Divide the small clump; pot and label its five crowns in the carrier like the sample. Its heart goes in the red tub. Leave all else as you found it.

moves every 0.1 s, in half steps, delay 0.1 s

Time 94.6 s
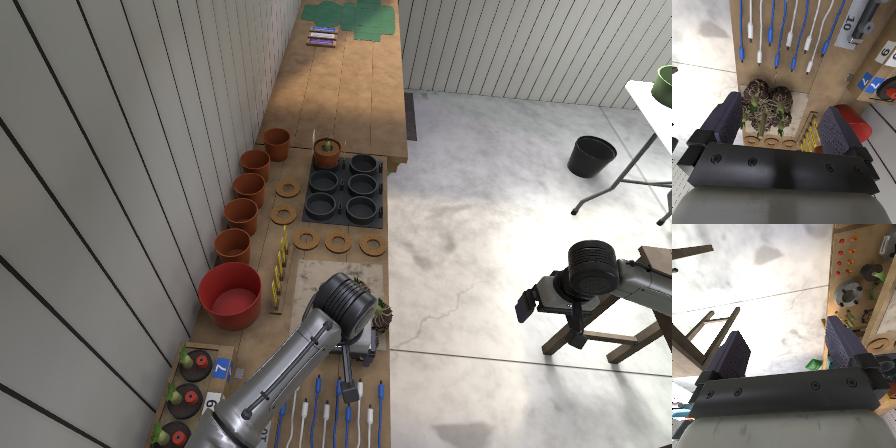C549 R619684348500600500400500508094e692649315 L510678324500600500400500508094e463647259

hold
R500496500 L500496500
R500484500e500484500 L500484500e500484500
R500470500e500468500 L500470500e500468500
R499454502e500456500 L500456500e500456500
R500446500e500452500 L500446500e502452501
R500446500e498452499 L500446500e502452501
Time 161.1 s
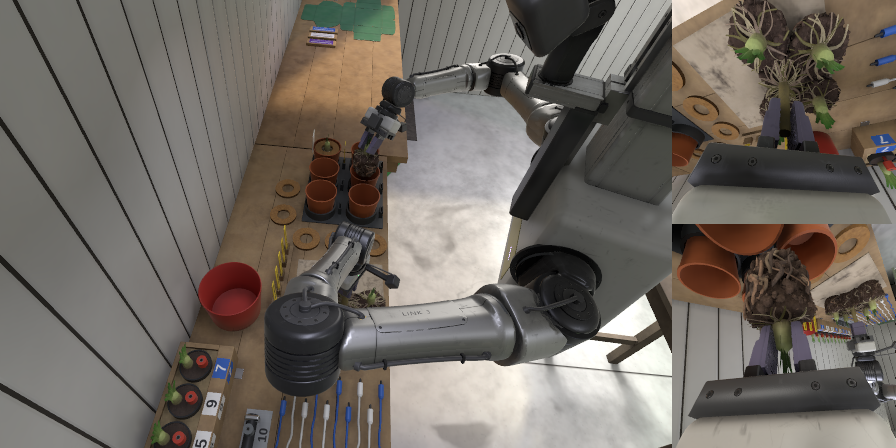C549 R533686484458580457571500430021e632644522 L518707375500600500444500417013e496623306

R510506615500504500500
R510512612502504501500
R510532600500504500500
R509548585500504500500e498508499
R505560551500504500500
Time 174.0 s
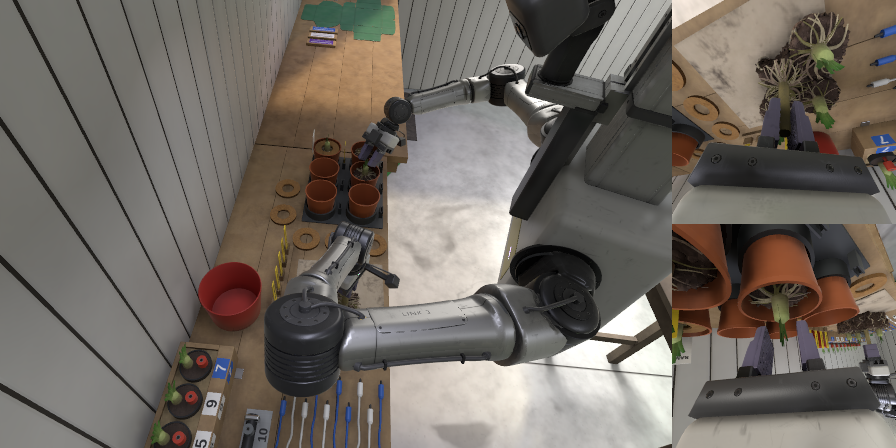C549 R536706494455580459568500427032e635652521 L518707375501600500444501417013e496623305

R480434439500482500500
R467460409500476500500
R461482392500476500500
R460498387500476500500
R460506387500476500500e416516482
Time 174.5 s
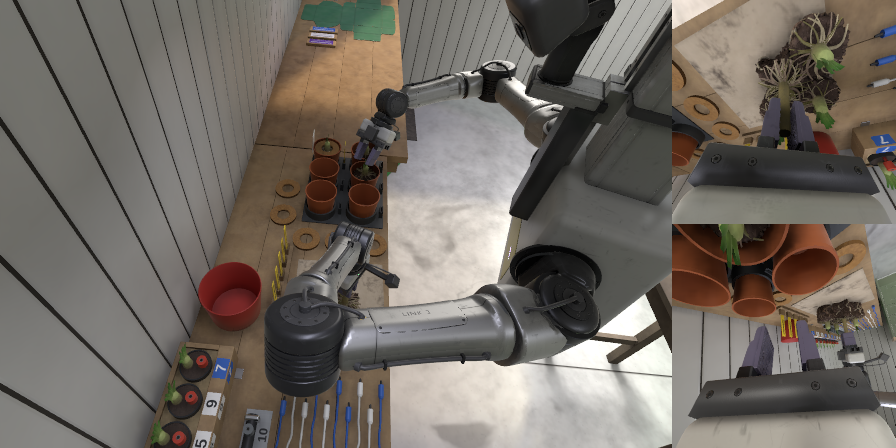C549 R530694474463580452579500439032e627649521 L518707375501600500444501417013e496623305

R459512389500476500500e410516476
R459516389500476500500e407520470
R461520388500474500500e407524463
R461522388500474500500e407526455
R460524390500476500500e409526449
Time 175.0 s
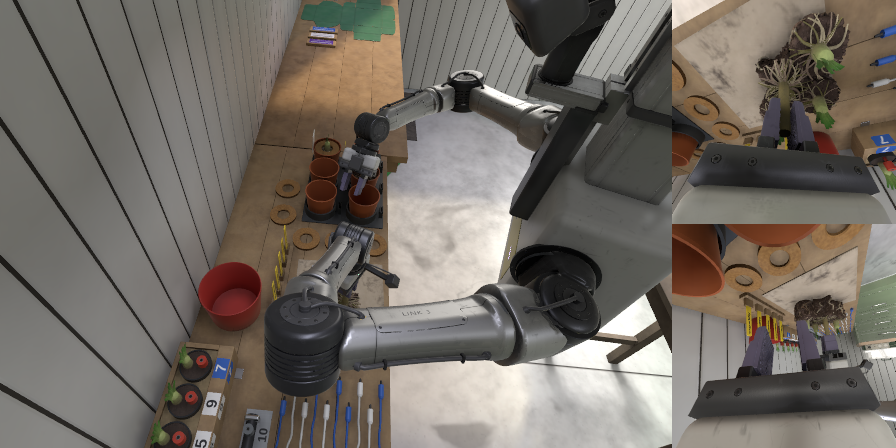C549 R520698446475580445591500459032e604655514 L518707375501600500444501417013e496623306

R462526391500476500500e411526443
R462526391499476502500e414522438
R462528391499476502500
R462530391500476500500
R465532393500476500500
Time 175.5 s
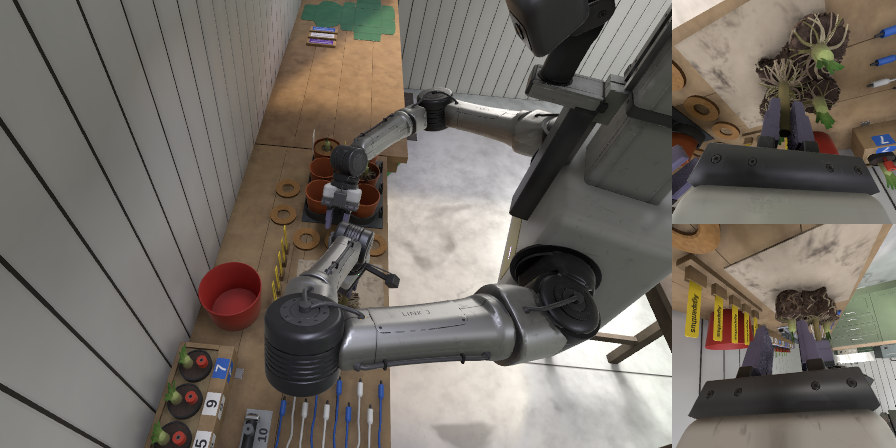C549 R510705417487580441598500479032e581661499 L518707375501600500444501417013e496623305

R469532398500478500500
R475530407500482500500e445518423
R485524425500490500500e460510440
R494518448
R498510474
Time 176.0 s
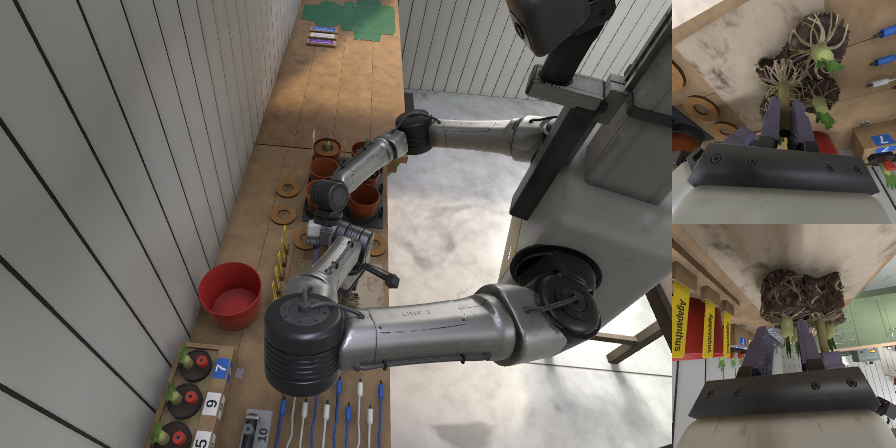C549 R504713394497580440600500494032e565667479 L518707375501600500444501417013e496623305

hold
hold
hold
hold
R499508490
R498516477
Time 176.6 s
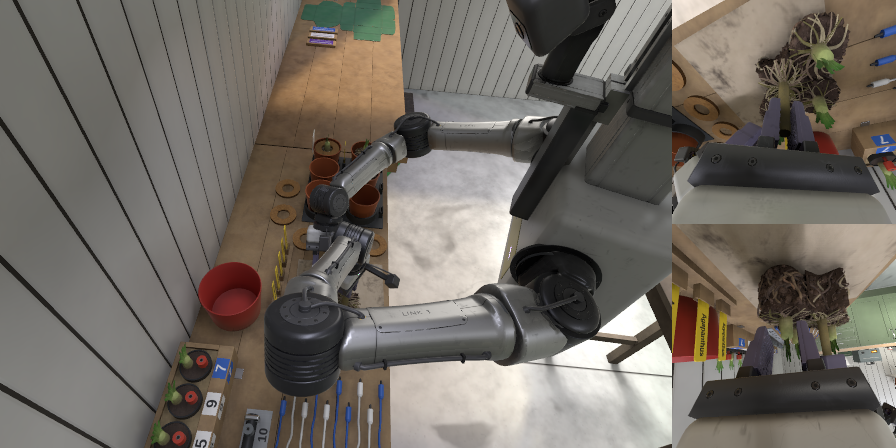C549 R504714392497580440600500494032e564667477 L518707375501600500444501417013e496623306

R498522467500498500500
R499518466
R499514466
R497510472
R498504482
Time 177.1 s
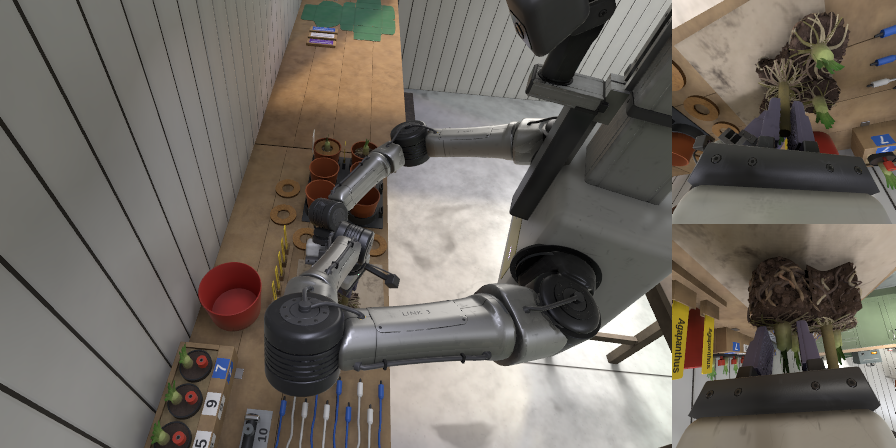C549 R504718385497580440600500495032e562670471 L518707375501600500444501417013e496623306

hold
hold
R499500502500500500497
hold
hold
hold
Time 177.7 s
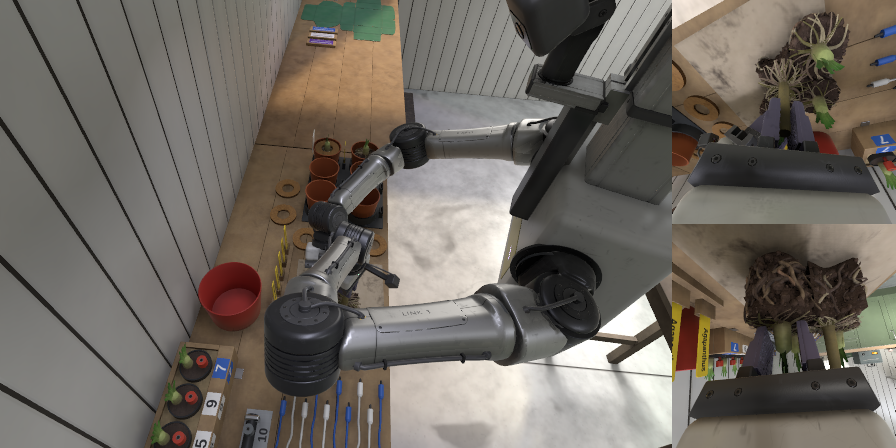C549 R504719382497580440600500495032e561671469 L518707375501600500444501417013e496623306

R498498499500500500497
hold
R498498499500500500497
hold
R499500502500500500497
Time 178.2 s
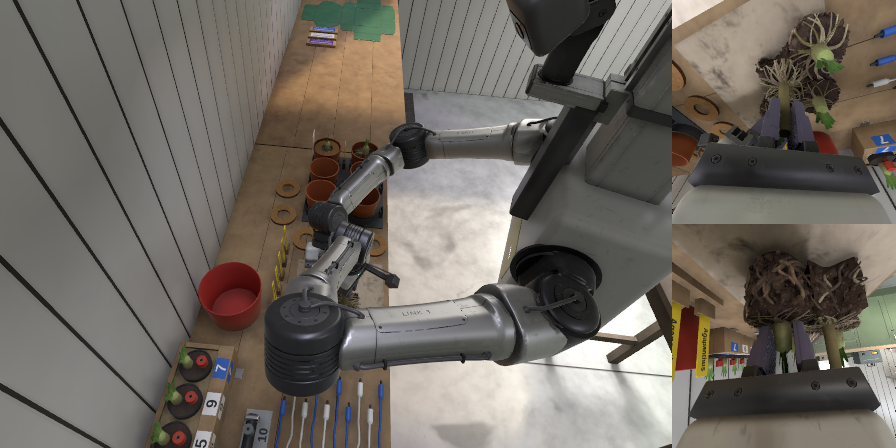C549 R504719382497580440600500495024e561671469 L518707375501600500444501417013e496623306

hold
R500500500500500500497
hold
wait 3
R492498504
R484498509
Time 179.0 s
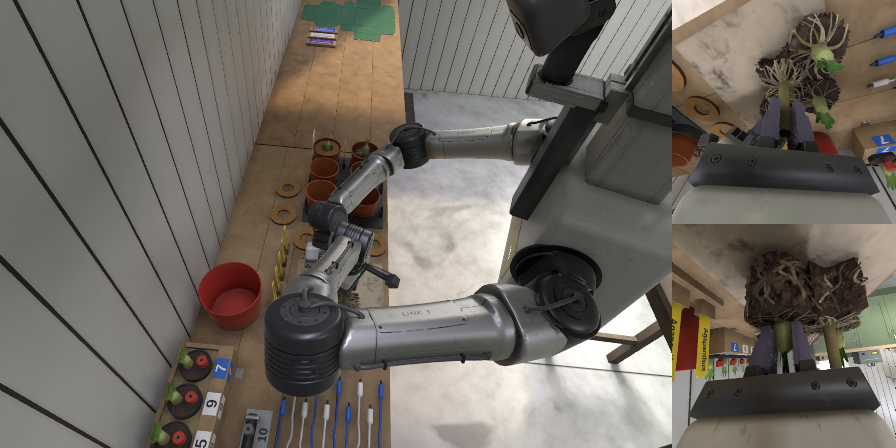C549 R504719382497580440600500495021e561671469 L518707375501600500444501417013e496623305

R480496513
R478492512
R482488509
R484488509
R491492506
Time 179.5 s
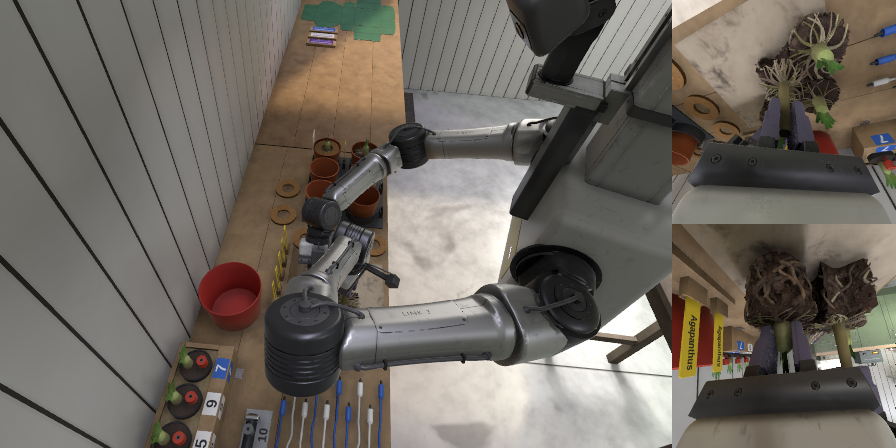C549 R500717385497580440600500495021e560670468 L518706375500600501444501417013e496623305

R495494504
R497496501
hold
R497496501
R491484506499502502500
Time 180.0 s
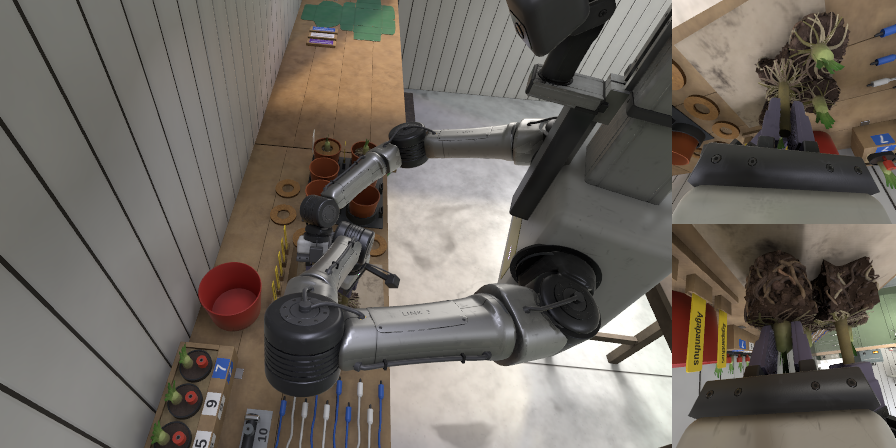C549 R499717386497580440600500495021e560670468 L518706375500600501444501417013e496623305

R485468516499504502500
R482450538500510500500e501466532 L500486500
R486438560500516500500 L500478500
R492438584500520500500 L499474502
R498446597500520500500 L499476502499504502500
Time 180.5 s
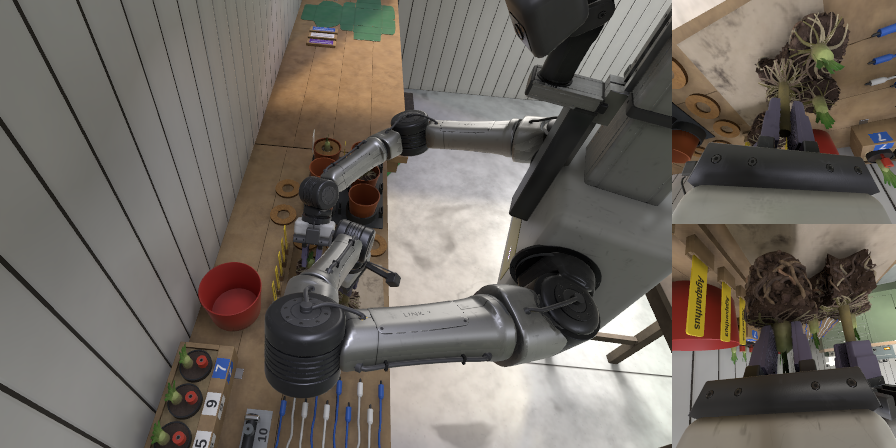C549 R496706395492580440599500486021e560664474 L518704375500600501444501417013e496622305

R501456604500520500500 L498482499499514502500
R503460608500522500500e546474569 L498490499499528502500
R504466610500522500500e551474568 L498496499498548499500
R502470612500522500500e552472563 L500496500498568499500
R504476610500522500500 L497494501497578501500e501484510
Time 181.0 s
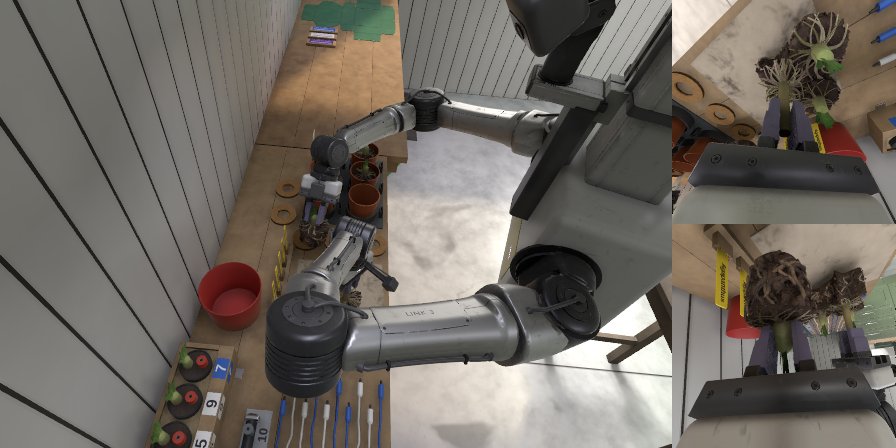C549 R496696419481580443595500470021e572657492 L518702375500600501429501430013e497620304

R506476610500520500500 L498494499499582502500
R507478613500520500500 L500494500499582502500
R506482614500522500500 L500496500499582502500e501486510
R506486614500522500500 L499496502499582502500
R506488614500522500500 L497494501499580502500
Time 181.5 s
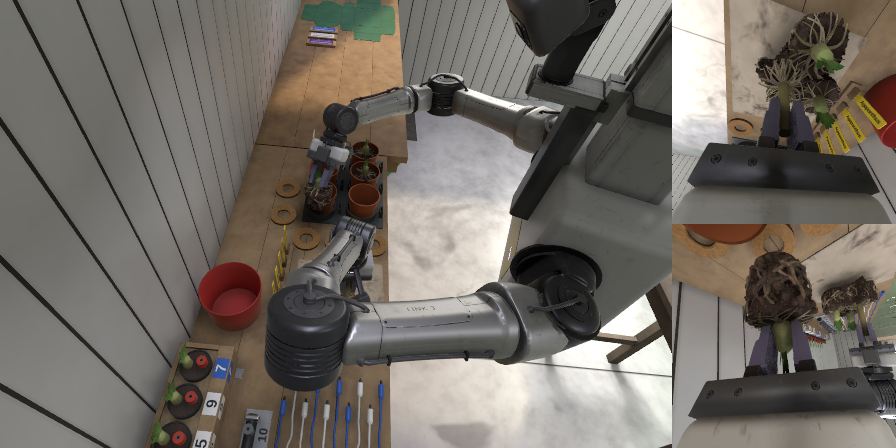C549 R498691451470580448587500450021e586653506 L518702375501600501400501502013e497618306

R507490613500522500500 L498494499499580502500
R509494614500522500500 L498494499501582503500e503486507
R509500614500520500500e542490523 L497496501501582503500e501508498
R507508613500520500500e540492519 L497494501501582503500
R506520603500520500500 L498496499501582503500
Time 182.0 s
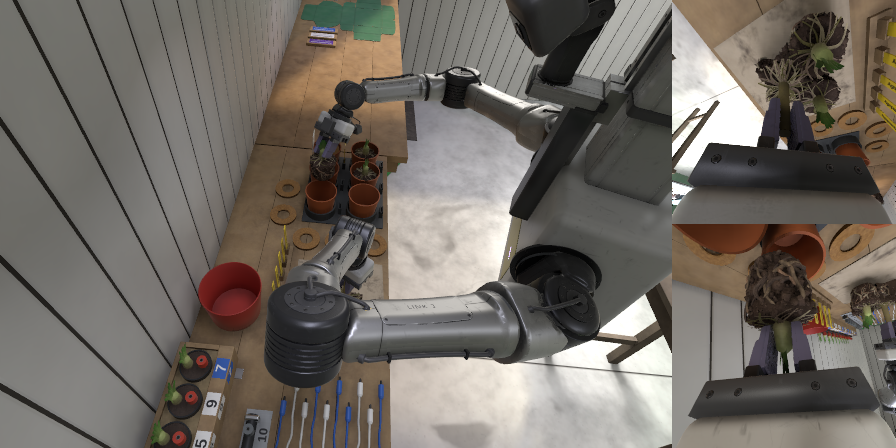C549 R501690480461580454576500435021e599651513 L518702375501600500427501568013e497617306

R506534585500518500500 L498494499501580503500
R503548550500512500500 L497496501501580503500
R501554520 L499494502501582503500
R499558502500502500500 L497494501502582501500
R498558499 L498494499502582501500e502486504
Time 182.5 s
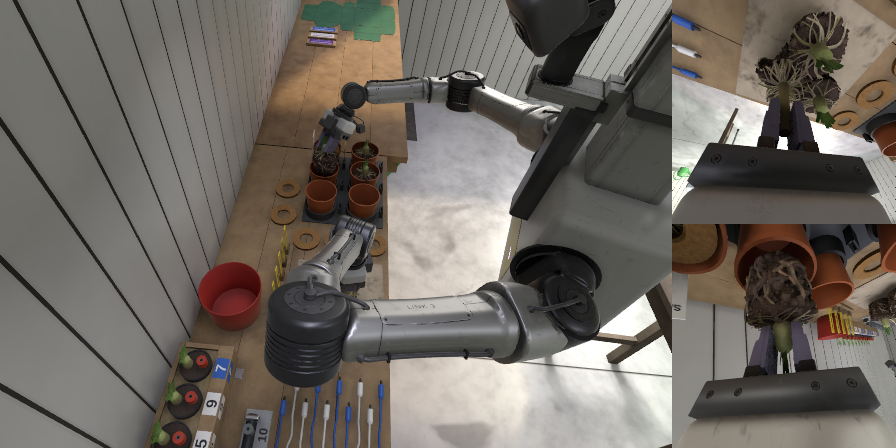C549 R502699495456580459568500427021e603655514 L518702375500600500484500599013e497617306

R498558499 L497496501502580501500
R498558499 L499496502502578501500e500510493
R500552500 L499496502502560501500
R500542500500500500511e494514494 L500494500502540501500
R499524502 L499494502502520501500
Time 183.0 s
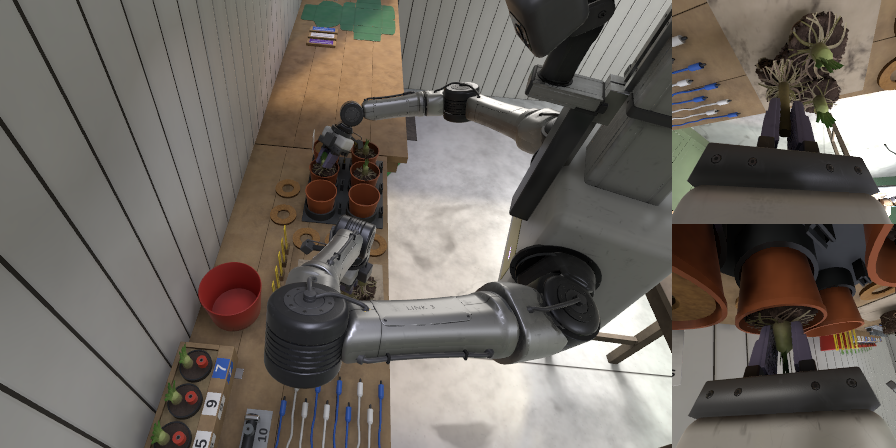C549 R502714495456580459568500427021e602662512 L518702375500600499549501587013e497618306

hold
L499496502503500499500
R500498500
hold
hold
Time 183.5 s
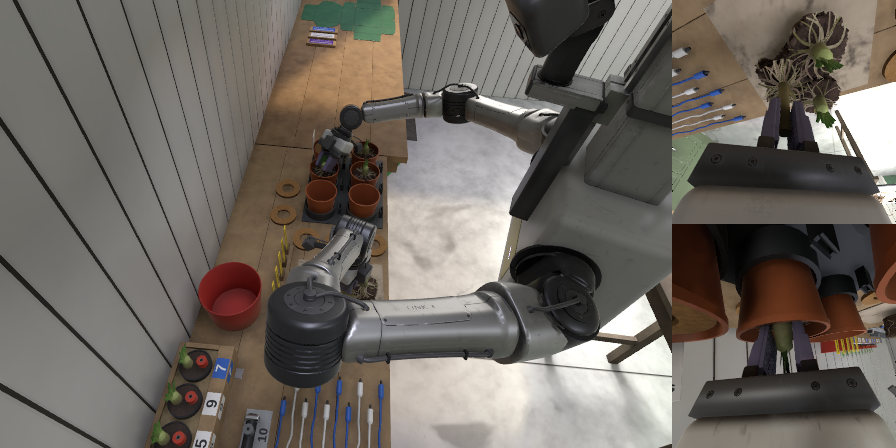C549 R502717495456580459568500427028e602662511 L518702375500600499557501582013e497618306

hold
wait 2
R503478502 L500504500
R506452506 L500514500
R508426510 L499518502
R509416504 L499518502
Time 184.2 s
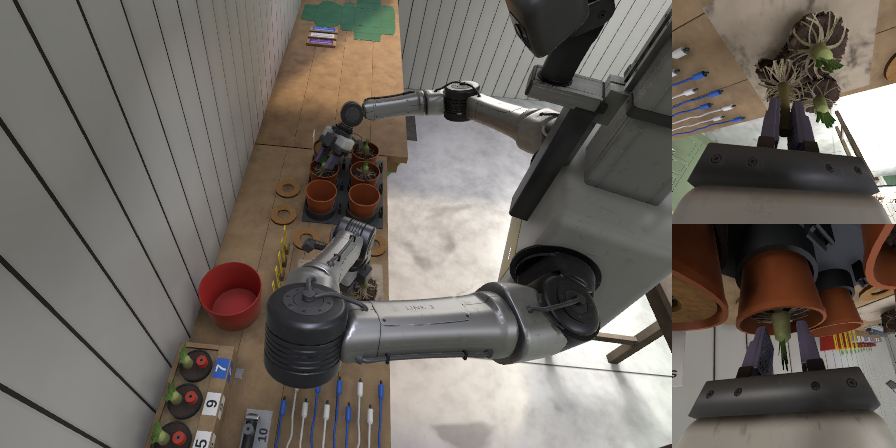C549 R502713495456580459568500427032e603660512 L518704375500600499556501583013e496619307

R518418481500498500500 L497510501
R525432452500496500500e522462517
R535456422500494500500 L500498500
R539478406500494500500
R542496393500494500500
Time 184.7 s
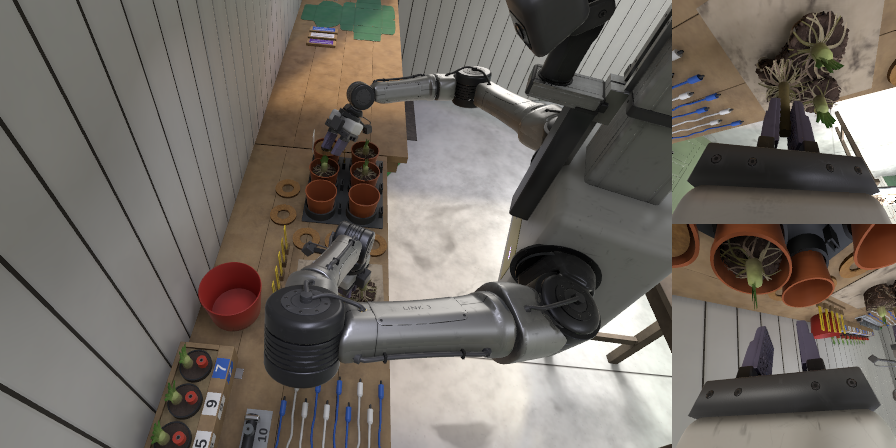C549 R508695487457580458569500428032e609652517 L518707375500600500557500583013e496621307

R542504393500494500500
R542508393498494499500
R542512393498494499500
R539516394500494500500
R539518394500492500500e478514490
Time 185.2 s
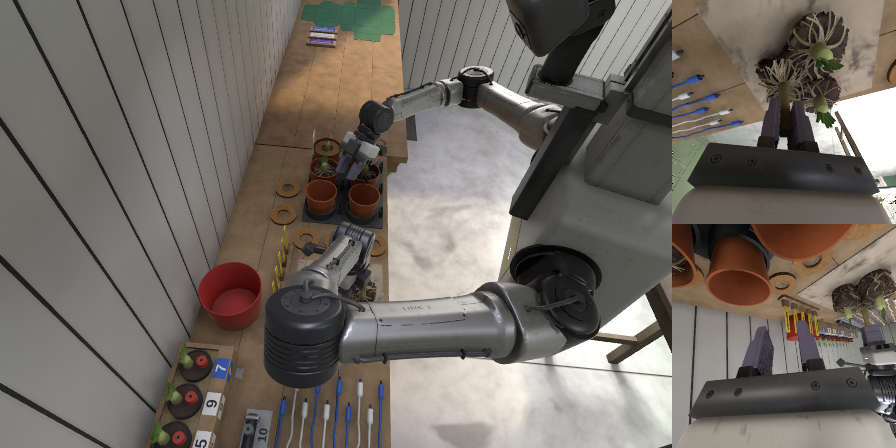C549 R519696460459580456573500431032e610653517 L518707375500600500556500583013e496621307

R538520396e473516487
R538522396498494499500
R538526396500494500500
R536526395500494500500
R536526395500494500500
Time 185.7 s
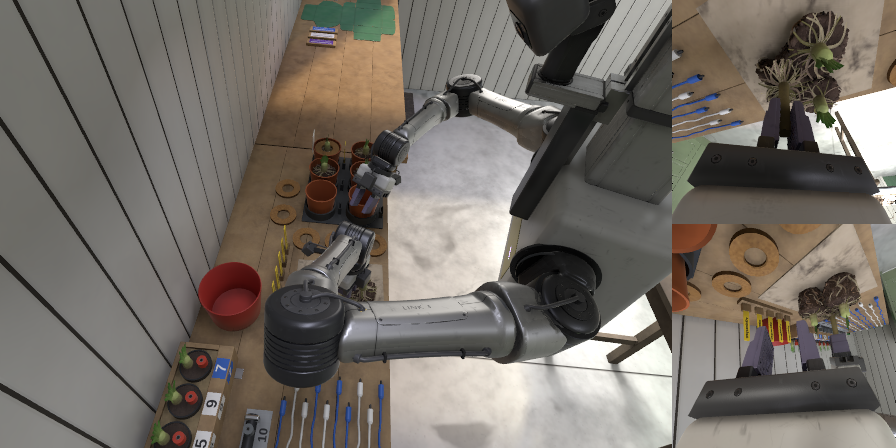C549 R528701433461580454576500435032e603659513 L518707375500600500556500583013e496621307

R534528395500494500500
R532530394500494500500
R528530396499494502500
R518528411500494500500
R504526428
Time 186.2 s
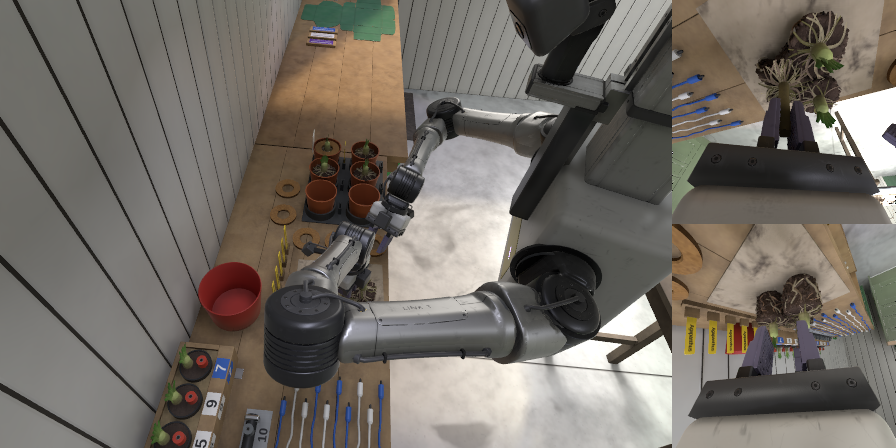C549 R537709406463580452580500439032e591672501 L518707375500600500556500583013e496621307

R489520447500498500500e463522458
R482518462
R486508481
R494504494
R499500502
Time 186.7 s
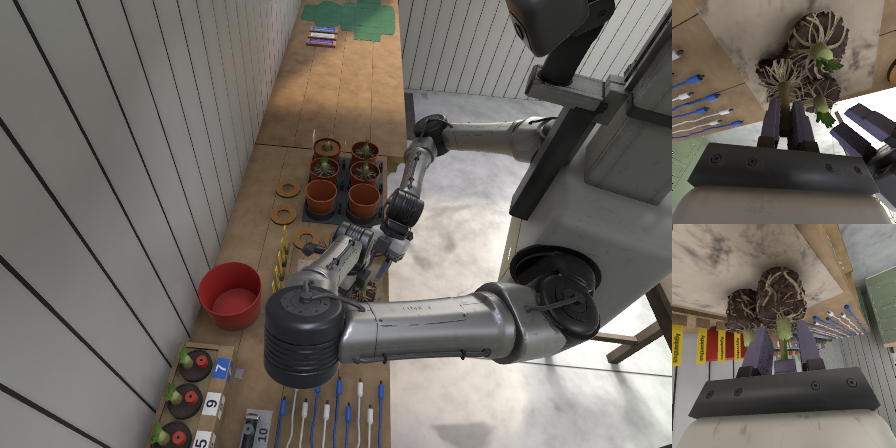C549 R535714393464580452581500441032e582678491 L518707375500600500556500583013e496621307

hold
hold
R491508492
R482516483
R478520476
R478518476
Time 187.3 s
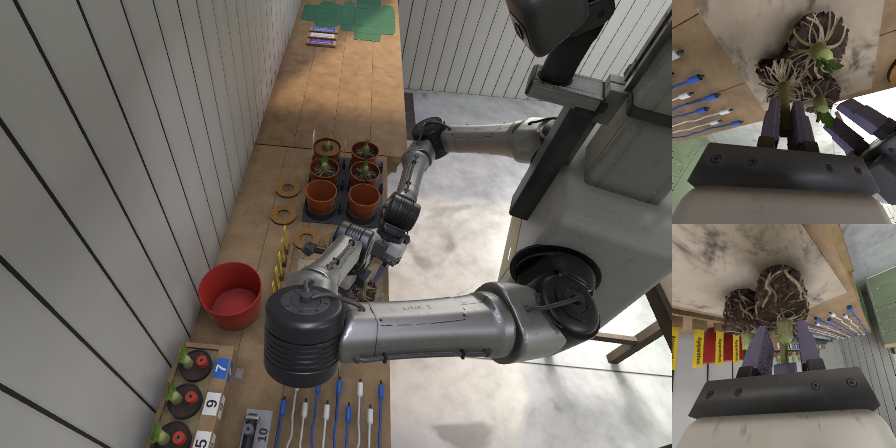C549 R533715391464580452581500441032e581679489 L518707375500600500556500583013e496621307

R479514474
R482510476
R488504485
hold
hold
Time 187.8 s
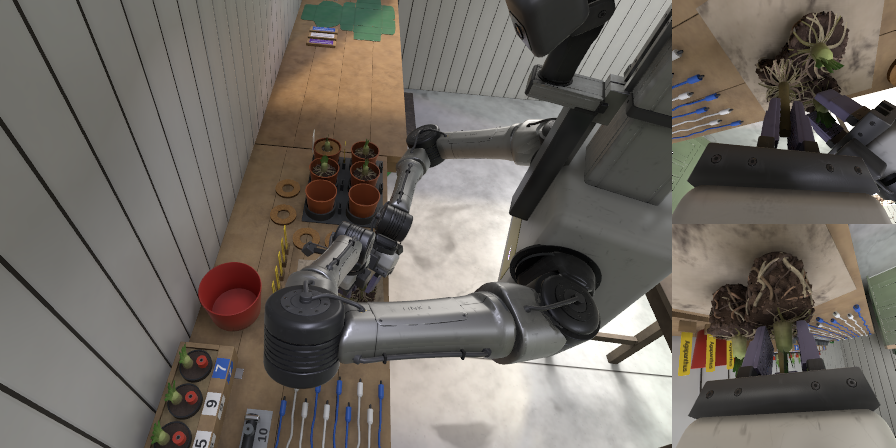C549 R529719385464580452581500441032e577682483 L518707375500600500556500583013e496621307

R500500500500500500497
hold
hold
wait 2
R500500500500500500497
hold
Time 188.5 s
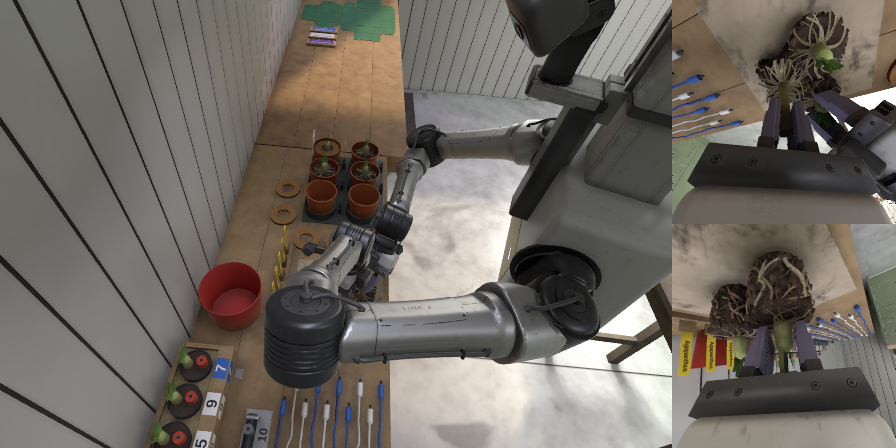C549 R529719385464580452581500441026e577682483 L518707375500600500556500583013e496621307

R500500500500500500497
hold
R500500500500500500497
hold
R499500502500500500497
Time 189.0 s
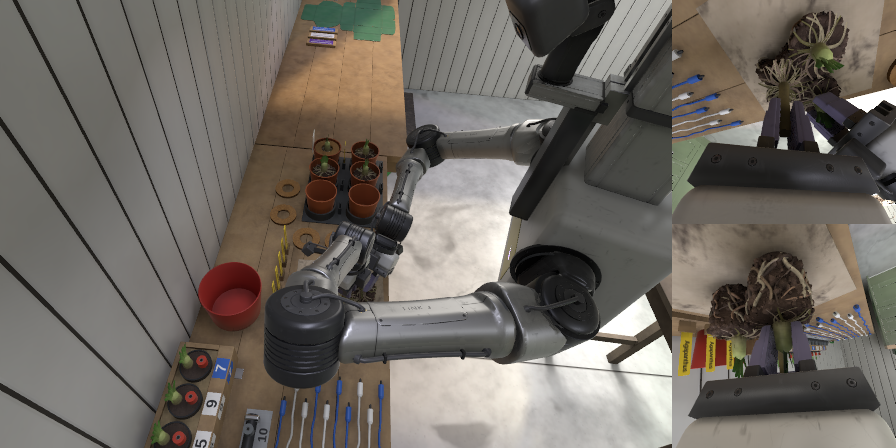C549 R529719385464580452581500441021e577682483 L518707375500600500556500583013e496621307

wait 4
R506498506
R511498512
R516496515
R516492513
R513490513
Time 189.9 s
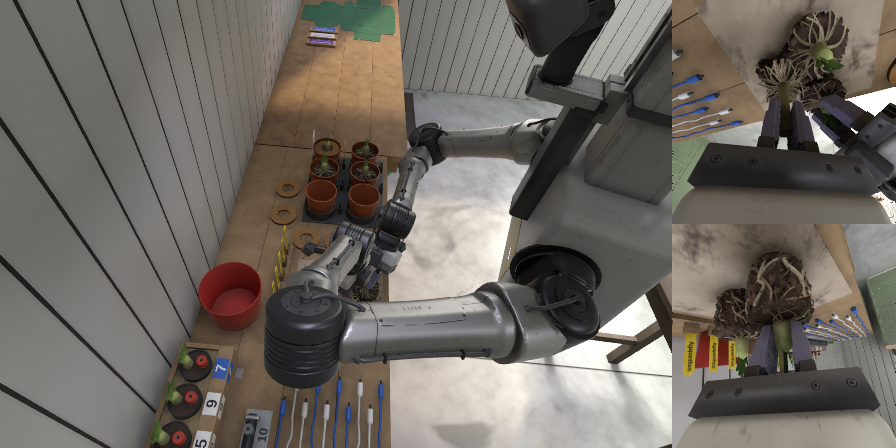C549 R531718387465580452581500441020e579682485 L518707375500600500557500583013e496621307

R511488512
R507490507
hold
hold
hold
R508484513
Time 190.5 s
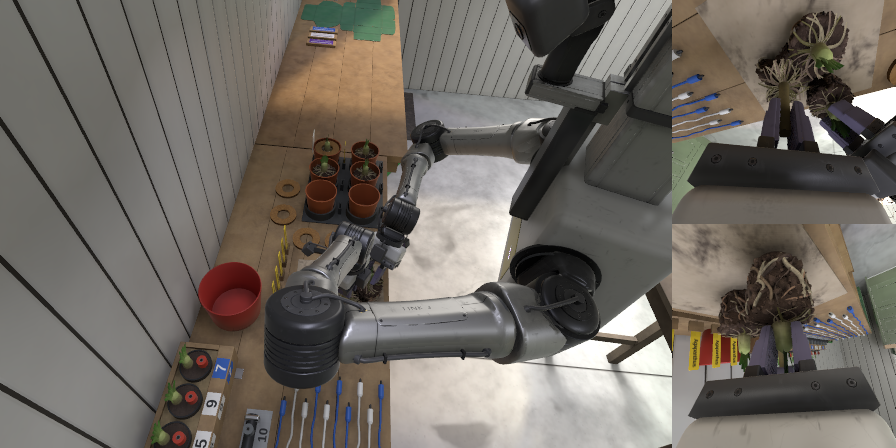C549 R533717389464580452581500441020e581681487 L518707375500600500557500582013e496621307

R514470529
R515458558500504500500
R509454580500506500500e541452565
R502452598500508500500e552444573
R499454603500508500500e561442571
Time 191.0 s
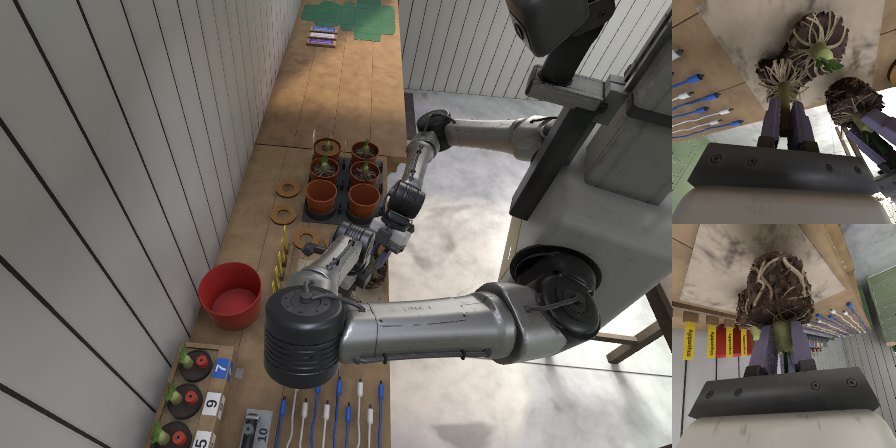C549 R536709400463580453579500439020e586675496 L518707375500600500556500583013e496621307

R498458604500508500500e568442567
R497458606499508502500
R493460608500508500500
R493464608500508500500
R493466608500508500500
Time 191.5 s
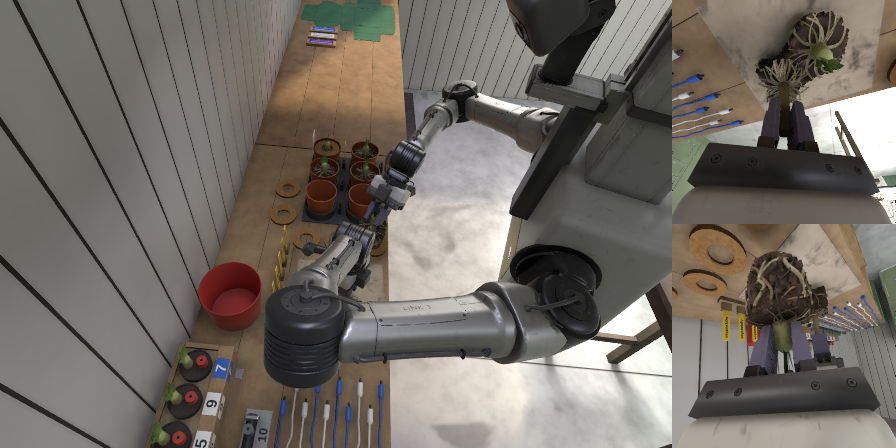C549 R536699424460580455575500434020e603660513 L518707375500600500557500583013e496621307

R494470611500508500500
R494474611500508500500
R492482610500508500500
R492502598500508500500
R492522581500506500500
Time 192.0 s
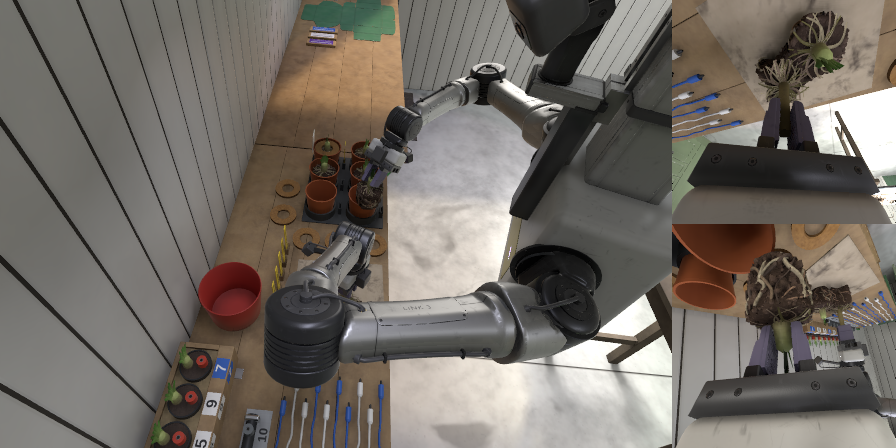C549 R534692455457580458570500429020e622650520 L518707375500600500556500583013e496621307

R495544547500504500500e518504502
R498554518
R501558503
R501558498
R501558498
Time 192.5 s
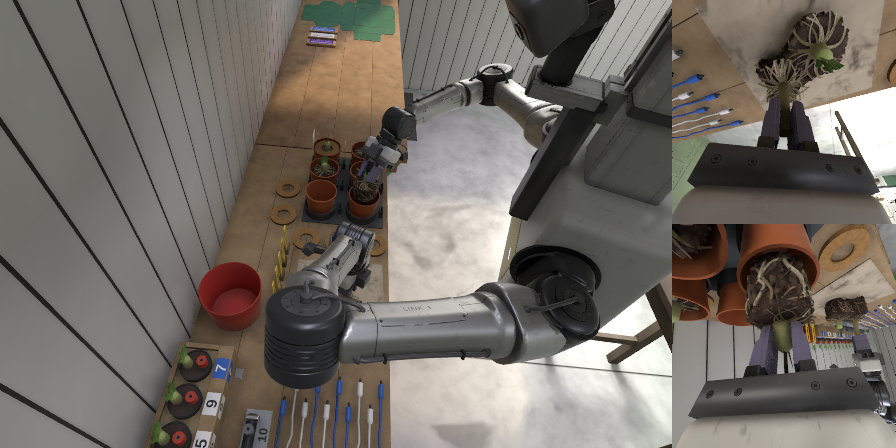C549 R533702466456580459568500427020e626652520 L518707375500600500557500582013e496621307

R500558500
R500552500
R500542500500500500512
R500524500
R499508502
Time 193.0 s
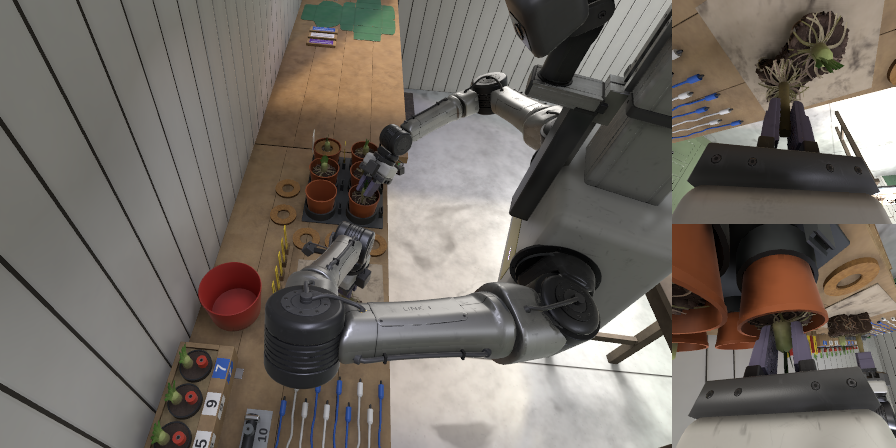C549 R533716466456580459568500427020e625658519 L518707375500600500557500582013e496621307

hold
hold
hold
hold
hold
R502476501
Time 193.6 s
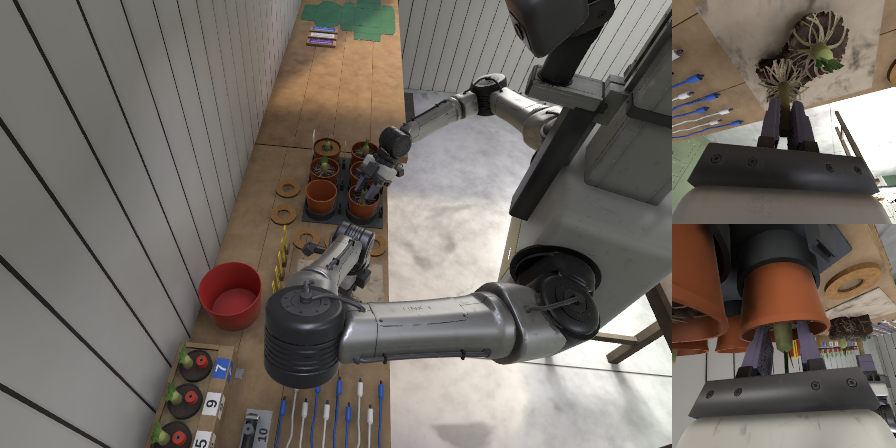C549 R533717466456580459568500427032e625659519 L518707375500600500557500582013e496621307

R504450505
R508428510
R506424509e515464510
R489432495500498500500e491468506
R468444476500494500500
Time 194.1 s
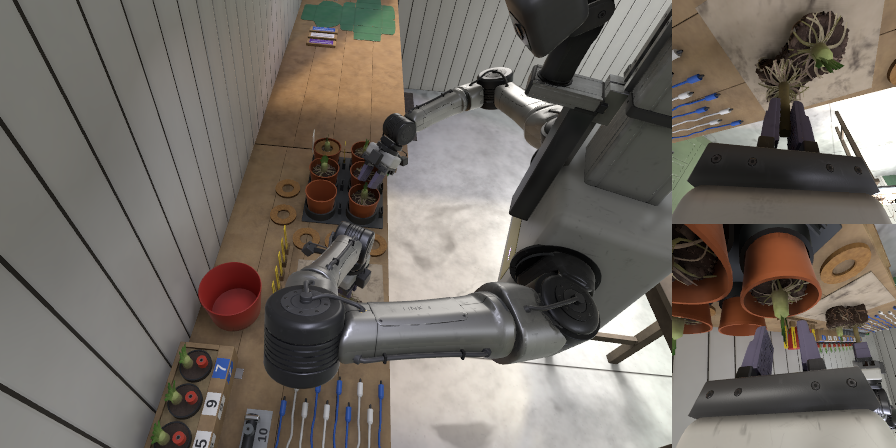C549 R535705467456580459568500427032e628653520 L518707375500600500556500583013e496621307

R458462441500492500500
R460478409500490500500
R468494390500490500500
R475506385500488500500
R481516384500488500500
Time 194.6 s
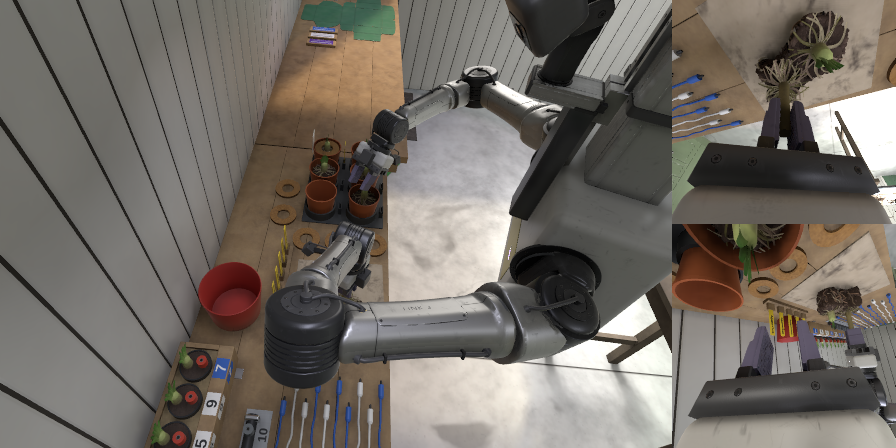C549 R526696451459580456573500431032e612653517 L518707375500600500557500582013e496621307

R484520384500490500500e418526460
R484526386499490502500e419530451
R484530386499490502500e421534445
R485538389500490500500
R486540395500490500500
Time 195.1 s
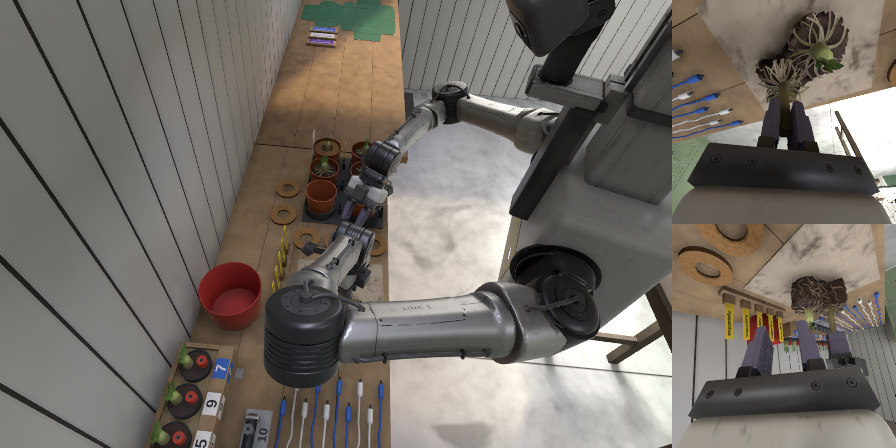C549 R521702421463580452579500439032e591661506 L518707375500600500557500582013e496621307

R485542414500490500500
R482542433500492500500
R480534451
R479522462
R486510478
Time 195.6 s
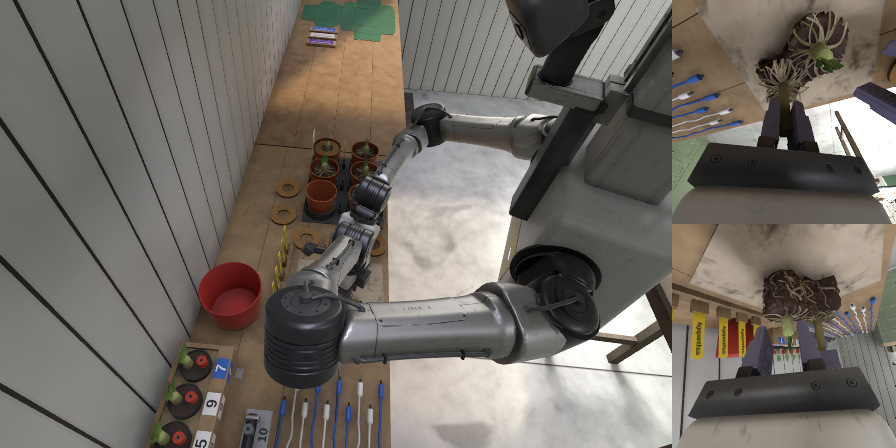C549 R518712401467580450583500445032e577670491 L518707375500600500557500582013e496621307

hold
R499500502
hold
hold
R494508491
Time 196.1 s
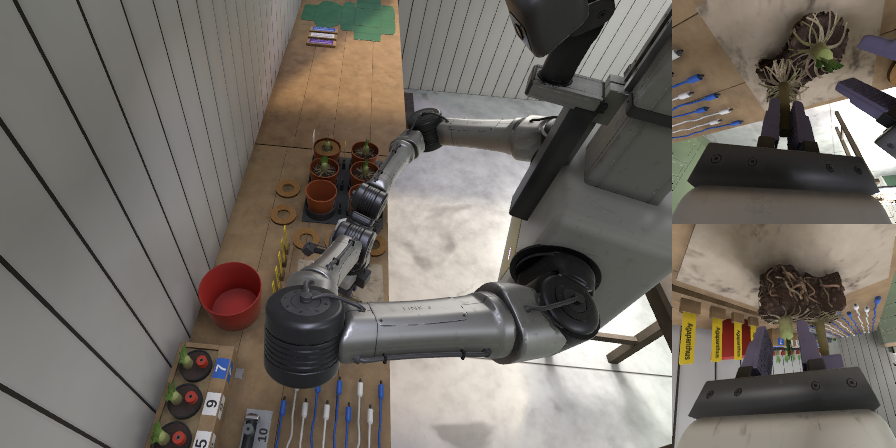C549 R515714397467580450583500445032e575672489 L518707375500600500557500583013e496621307

R486516481
R483520472
R481518471
R481516471
R483510475
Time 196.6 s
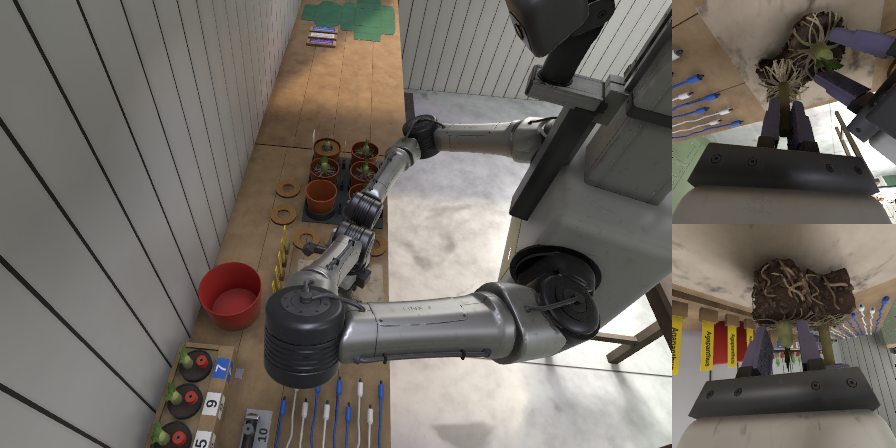C549 R512718392467580450583500445032e572674484 L518707375500600500557500582013e496621307

R489504483
hold
hold
R499500502500500500497
hold
R500500500
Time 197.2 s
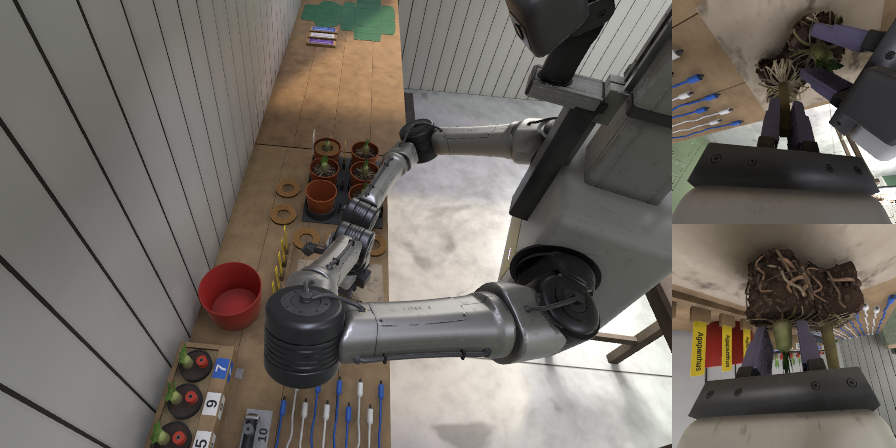C549 R510719389467580450583500445032e570675480 L518707375500600500557500583013e496621307

hold
R500500500500500500497
hold
R500500500500500500497
R500500500
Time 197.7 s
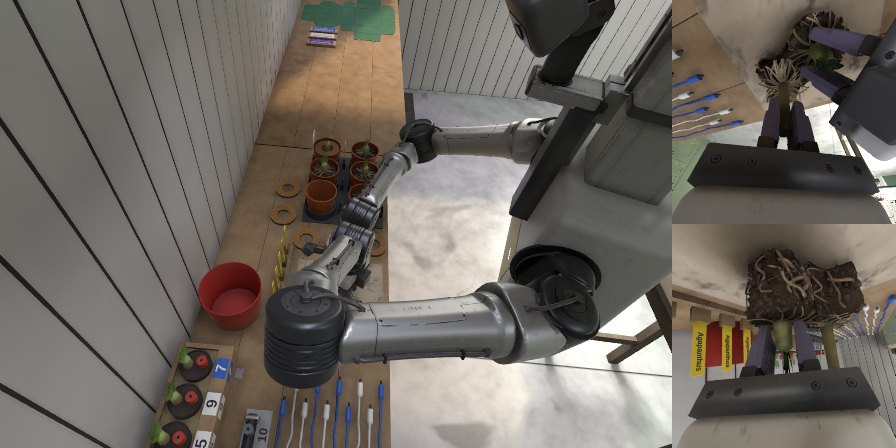C549 R510719389467580450583500445023e570675480 L518707375500600500557500582013e496621307

R500500500500500500497
hold
R500500500500500500497
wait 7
R497500508
R493498514
R490498522
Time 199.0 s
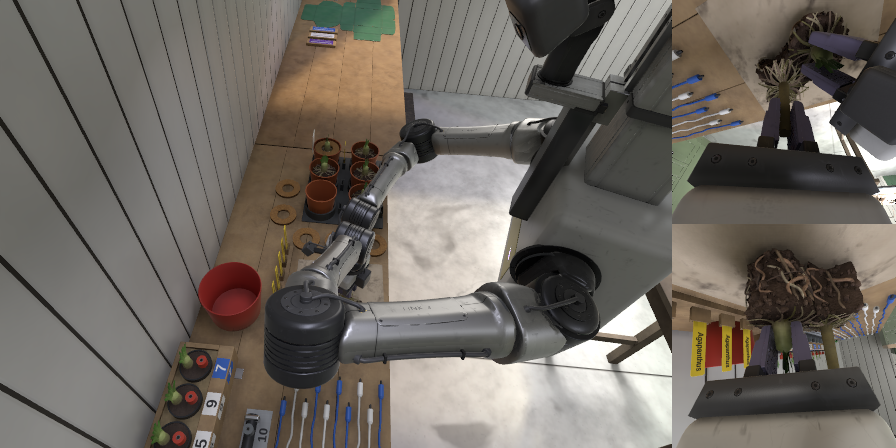C549 R510719389467580450583500445020e570675480 L518707375500600500557500582013e496621307

R489494524e503484514
R491490518
R493486514
R496490509
hold
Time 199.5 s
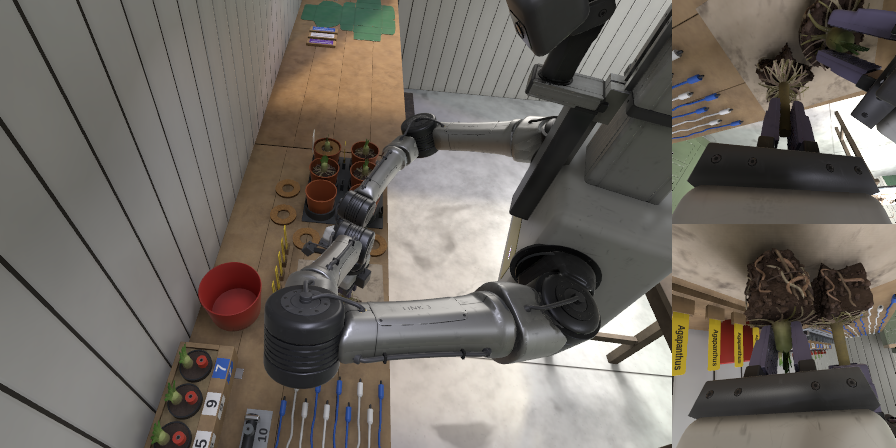C549 R508717394467580450583500445020e571672483 L518707375500600500557500583013e496621307

hold
hold
R493482517
R488466540500502500500 L500494500
R483452573500506500500 L499478502
R485448595500510500500 L498458499500498500500
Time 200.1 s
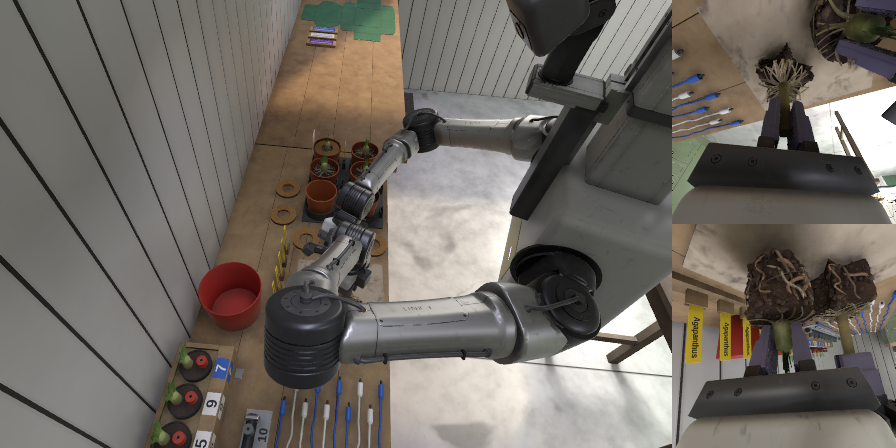C549 R506713400466580450583500444020e572670486 L518706375500600500557500582013e496621307

R486448608499512502500 L493438488500488500500
R488450609499510502500 L483428479500474500500
R490454609500510500500 L464422474500466500500
R489454610500510500500e544462549 L449422476500462500500
R490458613500510500500e547464545 L434428480500460500500
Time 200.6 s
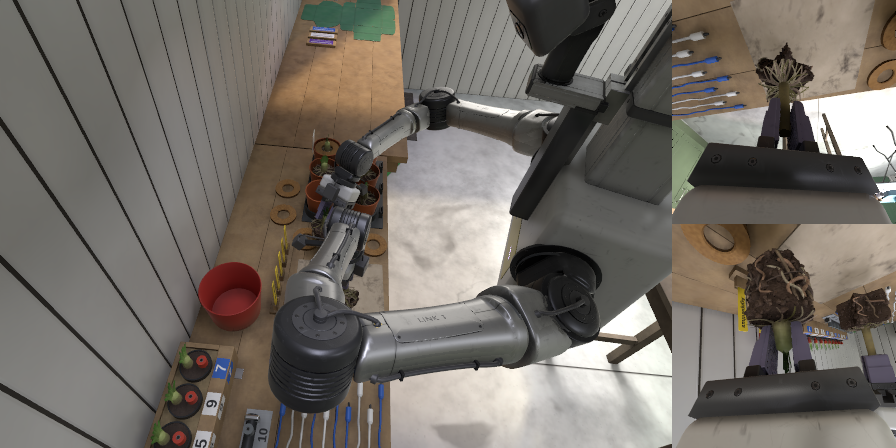C549 R503701424462580453578500437020e582661500 L514691372500600500543500590013e499613298

R489462615500510500500e546468540 L422436484500460500500
R490468616500512500500 L414446489500460500500
R490474616500512500500 L408456494500462500500
R493490613500510500500 L403464498502462501500
R492508598500508500500 L401470501501460503500e497492515
